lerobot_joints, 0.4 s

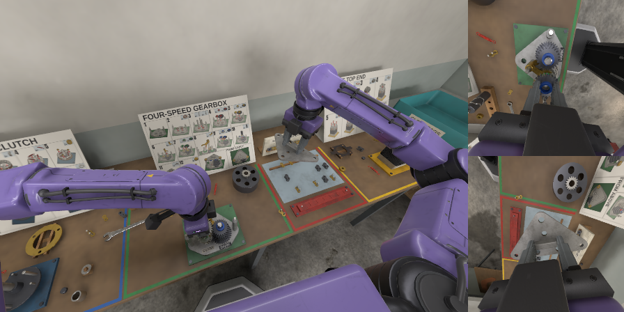R joints 90 67 107 109 -35 -135 -25, 466 -305 228, 0 0 -100, 88 47 0, 43. L joints 104 28 81 129 -52 -97 37, 312 26 139, 0 0 -100, -100 2 0, 25. Torso joints 718. Base. Camera 126 -19 631, 64 -16 -75, -24 -97 0
{"right_j1.pos": 89.9, "right_j2.pos": 66.7, "right_j3.pos": 106.9, "right_j4.pos": 108.8, "right_j5.pos": -34.6, "right_j6.pos": -134.6, "right_j7.pos": -25.1, "right_grip.pos": 46, "left_j1.pos": 104.3, "left_j2.pos": 28.5, "left_j3.pos": 81.4, "left_j4.pos": 128.6, "left_j5.pos": -51.7, "left_j6.pos": -96.9, "left_j7.pos": 36.9, "left_grip.pos": 27, "t1.pos": 718.2, "forward.pos": 0.0, "left.pos": 0.0, "turn_left.pos": 0.0}

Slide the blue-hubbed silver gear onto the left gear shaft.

{"right_j1.pos": 90.0, "right_j2.pos": 66.7, "right_j3.pos": 106.9, "right_j4.pos": 108.8, "right_j5.pos": -34.5, "right_j6.pos": -134.7, "right_j7.pos": -25.0, "right_grip.pos": 35, "left_j1.pos": 103.8, "left_j2.pos": 28.3, "left_j3.pos": 80.4, "left_j4.pos": 129.1, "left_j5.pos": -53.6, "left_j6.pos": -96.4, "left_j7.pos": 36.9, "left_grip.pos": 0, "t1.pos": 718.3, "forward.pos": 0.0, "left.pos": 0.0, "turn_left.pos": 0.0}
